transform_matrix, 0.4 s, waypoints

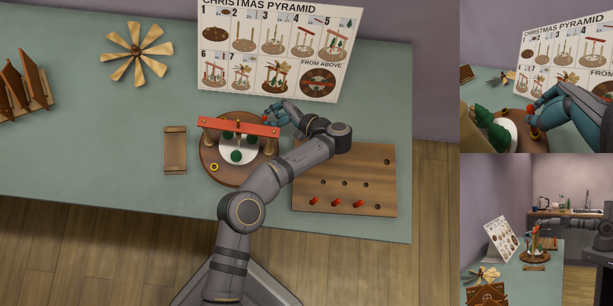R 320 -486 98, 54 57 -62, 72 -69 0, 3, tips 14 28 104, 14 50 105, 6 38 53. Base. Camera 125 -118 1192, 18 -20 -96, -76 -65 -1
matrix: 0.426 0.724 0.543 0.320 0.448 -0.690 0.569 -0.486 0.786 0.001 -0.618 0.098; gripper: 0.003; thumb: 0.014 0.028 0.104; index: 0.014 0.050 0.105; middle: 0.006 0.038 0.053
base: 0.000 0.000 0.000

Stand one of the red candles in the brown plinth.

matrix: 0.415 0.724 0.552 0.320 0.460 -0.690 0.559 -0.486 0.785 0.022 -0.619 0.090; gripper: 0.000; thumb: 0.015 0.039 0.100; index: 0.015 0.039 0.102
